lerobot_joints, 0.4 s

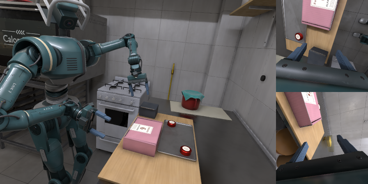R joints 24 57 -81 136 -44 -80 5, 393 -195 134, 97 -3 -26, 26 -1 97, 90. L joints 117 34 -122 113 89 -62 -16, 468 133 216, 28 -2 -96, -96 2 -28, 90. Torso joints 494. Base. Camera 672 -794 529, -22 93 -31, 96 26 10
{"right_j1.pos": 24.4, "right_j2.pos": 57.0, "right_j3.pos": -80.9, "right_j4.pos": 135.8, "right_j5.pos": -43.8, "right_j6.pos": -80.1, "right_j7.pos": 5.0, "right_grip.pos": 81, "left_j1.pos": 117.4, "left_j2.pos": 34.5, "left_j3.pos": -121.7, "left_j4.pos": 112.6, "left_j5.pos": 89.2, "left_j6.pos": -62.3, "left_j7.pos": -15.7, "left_grip.pos": 82, "t1.pos": 494.5, "forward.pos": 0.0, "left.pos": 0.0, "turn_left.pos": 0.0}

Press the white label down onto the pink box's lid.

{"right_j1.pos": 24.4, "right_j2.pos": 56.9, "right_j3.pos": -80.9, "right_j4.pos": 135.8, "right_j5.pos": -43.9, "right_j6.pos": -80.1, "right_j7.pos": 5.0, "right_grip.pos": 81, "left_j1.pos": 117.5, "left_j2.pos": 34.9, "left_j3.pos": -121.8, "left_j4.pos": 112.7, "left_j5.pos": 89.4, "left_j6.pos": -62.6, "left_j7.pos": -16.1, "left_grip.pos": 82, "t1.pos": 494.5, "forward.pos": 0.0, "left.pos": 0.0, "turn_left.pos": 0.0}
